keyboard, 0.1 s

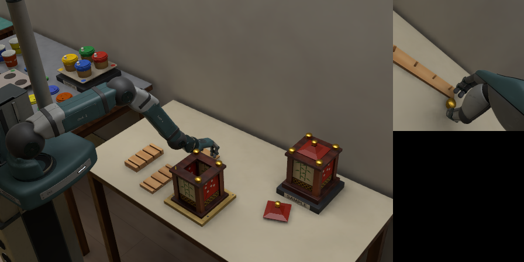R -39 1329 1632, 16 98 12, 79 -20 58, 36, tips 15 21 124, 24 72 125, 6 73 126. Base. Camera 1361, -4 59 81, 100 7 0

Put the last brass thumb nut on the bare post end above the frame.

> f3
